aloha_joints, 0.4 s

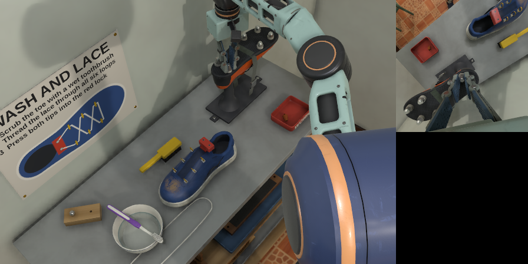R joints 48 71 69 47 -62 88 8, 632 -293 218, 0 0 -100, 22 97 0, 14. Torso joints 392. Base. Camera -73 336 1132, 50 -35 -79, -65 -76 -7
[0.834, 1.241, 1.201, 0.815, -1.076, 1.543, 0.136, 0.10, 0.392, 0.000, 0.000, 0.000]

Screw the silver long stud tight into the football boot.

[0.830, 1.235, 1.181, 0.814, -1.058, 1.536, 0.216, 0.00, 0.392, 0.000, 0.000, 0.000]
